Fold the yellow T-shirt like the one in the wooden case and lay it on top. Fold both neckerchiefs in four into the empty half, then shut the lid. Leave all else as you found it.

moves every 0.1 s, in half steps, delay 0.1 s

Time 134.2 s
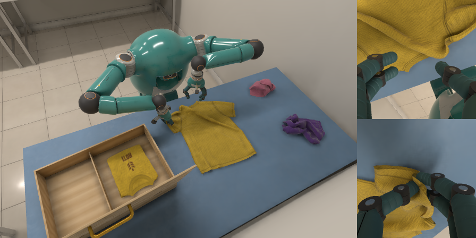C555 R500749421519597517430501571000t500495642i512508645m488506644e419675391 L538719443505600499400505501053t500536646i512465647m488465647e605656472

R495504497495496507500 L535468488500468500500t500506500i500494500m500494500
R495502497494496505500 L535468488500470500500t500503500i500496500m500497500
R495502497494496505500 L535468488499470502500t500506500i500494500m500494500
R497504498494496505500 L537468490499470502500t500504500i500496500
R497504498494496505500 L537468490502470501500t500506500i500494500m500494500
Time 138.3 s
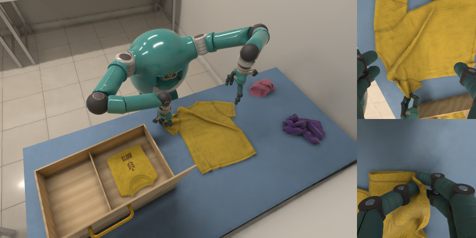C555 R496751418503600504423500563000t500496642i512508645m488506644e427674389 L581689427499600502517503402104t500561646i512440647m488440647e612649493

L542514537500490500500t500495501i500504501m500504501
L541514539500490500500t500499500i500501500m500502500
L543516540501490498500t500497500i500504500m500503500
L544516539501490498500t500501499i500501499m500501499
L542514537500490500500t500497500i500503500m500503500
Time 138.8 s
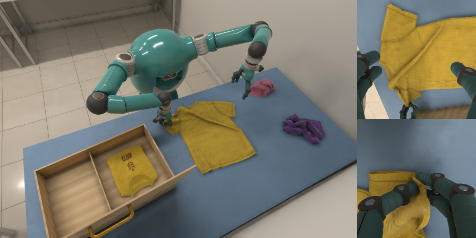C555 R496751418503600504423500563000t500496642i512508645m488506644e427674389 L592693438499600502527502404095t500556646i512444647m488444647e618653506

L542512537500490500500t500501500i500499500m500500499
L544514539500490500500
L542516537500492500500t500501500i500501500m500501500
Ri500481490 L542514537500490500500i500501500m500500501
L541514539500490500500i500499500m500501501
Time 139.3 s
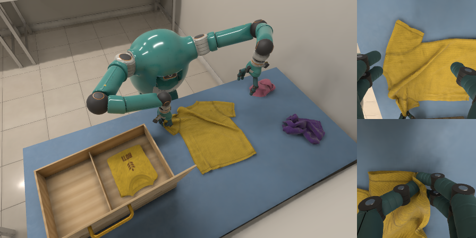C555 R496751418503600504423500563000t500496642i512508645m488506644e427674389 L604697448499600502535502406095t500557646i512445647m488445646e621658519

L541514539501490498500t500498500i500501500m500501500
L540514536501492498500
L524508522500494500500t500499500
hold
L500500500
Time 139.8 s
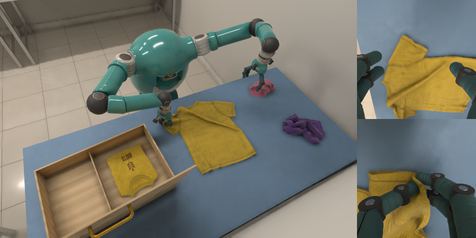C555 R496751418503600504423500563000t500496642i512508645m488506644e427674389 L613700457499600502542502409092t500555646i512445647m488446647e621662527

hold
L497504500t500498500i500503500m500502500
L482522502t500495500i500504500m500504500
L464544502t500498500i500503500m500503500
L456554500t500496500i500504500m500504500
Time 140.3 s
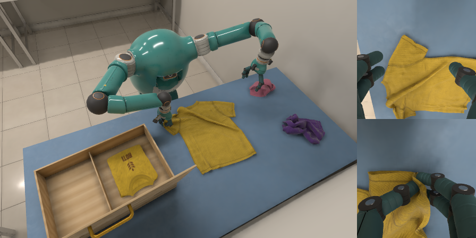C555 R496751418503600504423500563000t500496642i512508645m488506644e427674389 L610703457499600502542502409087t500553646i512448647m488448647e622662528

L453554501t500487500i500511500m500511500
L454554502t500497500i500504500m500503500
L454554502t500499500i500503500m500503500e501498496
L454554502t500502500
L454554502t500499500i500502500m500503500
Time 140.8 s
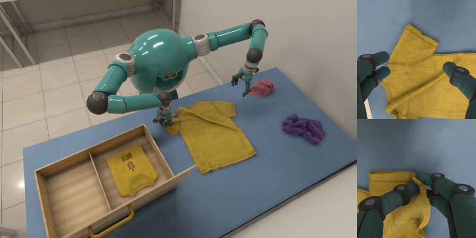C555 R496751418503600504423500563000t500496642i512508645m488506644e427673389 L597718457499600502542502409075t500547646i512455647m488455647e622663527

L454556502t500497500
L456554500t500496500i500504500m500504500
L456554503t500486498i500512499m500511499
L456554503t500496500i500505500m500505500
L454554502t500497500i500503500m500503500
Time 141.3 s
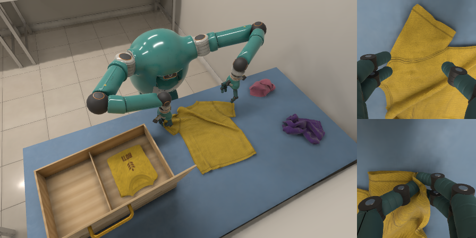C555 R496751418503600504423500563000t500496642i512508645m488506644e427673389 L585733458499600502542502409059t500538645i512462646m488462646e623665520

L454554502t500493500i500506500m500506500e499500457
L456554500t500498500i500501500m500501500
L458550500500500500500t500496500i500504500m500504500
L473540503t500502500i500498500m500498500
L489530502t500502500
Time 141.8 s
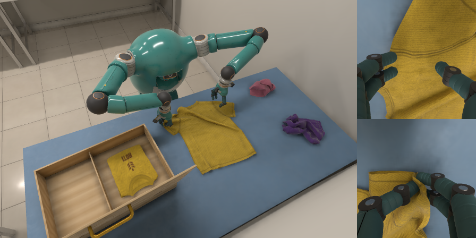C555 R496751418503600504423500563000t500496642i512508645m488506644e427674389 L573747459499600502542502409051t500535645i512466646m488466646e623666508

L494524501i500498500
L496522499
L497522500
L497524500
L496524499
